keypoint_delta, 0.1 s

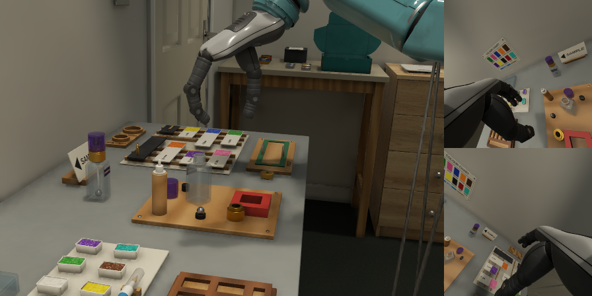R 30 -29 888, 0 100 0, -95 0 31, 96, tips 15 -12 123, 21 106 124, 4 106 125. L 11 151 669, 1 100 0, 91 0 41, 55, tips 15 -11 124, 24 -81 125, 6 -82 125. Camera 332, 1 29 96, 100 -4 0

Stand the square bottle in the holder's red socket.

R500500500500500501500500501 L479531545483500510518500491t500499500i500501500m500501500
